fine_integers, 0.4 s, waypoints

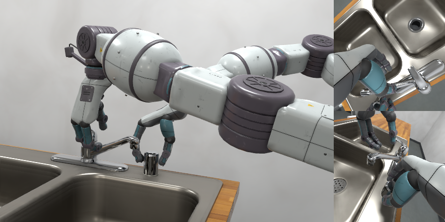R 859 -143 51, 0 21 -98, 100 0 0, 47, tips 22 24 153, 30 91 155, 6 92 155. L 987 -60 121, -2 -64 -77, -4 -77 64, 42, tips 22 -27 153, 30 -89 154, 6 -89 154. Camera 532 837 362, 28 -95 -17, -95 -29 6
85864,-14339,5142,-21082,-21098,-2302,4683,2178,2447,15342,2962,9149,15469,596,9191,15455,98704,-6039,12101,24446,-583,-28,4223,2181,-2673,15310,2963,-8938,15441,622,-8935,15445

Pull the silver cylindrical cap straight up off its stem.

85895,-14242,4743,-21079,-21093,-2334,3301,2087,3089,15346,2960,8309,15470,599,8358,15454,98698,-6034,12106,24446,-579,-26,4222,2178,-2700,15309,2959,-8958,15415,626,-8919,15443
